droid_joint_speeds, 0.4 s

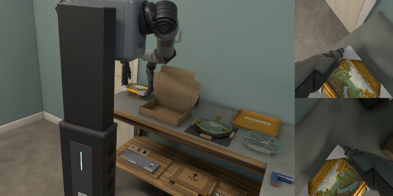R joints 51 2 -45 44 46 -64 138, 663 67 121, 19 79 -59, -5 -59 -81, 25, tips 58 103 74, 33 141 99, 6 148 106, -22 143 98. L joints 52 24 -48 43 72 -69 97, 671 136 121, -9 -80 -59, -16 -57 80, 27, tips 58 -103 74, 33 -143 96, 6 -150 105, -22 -145 97. Torso joints 838. Base. Camera -837 -493 622, 88 30 -36, 35 -93 7

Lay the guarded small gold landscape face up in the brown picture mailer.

[-0.02, 0.03, 0.01, 0.09, -0.02, -0.05, 0.03, 0.90, 0.000, 0.000, 0.000, 0.004, 0.000, -0.001, 0.000, 0.000, 0.003, 0.000, 0.000, 0.000, -0.02, 0.04, 0.01, 0.10, -0.01, -0.03, 0.05, 0.88, 0.000, 0.000, 0.000, 0.000, 0.000, 0.000, 0.000, 0.000, 0.000, 0.000, 0.000, 0.000, 0.000, 0.000, 0.000, 0.000]
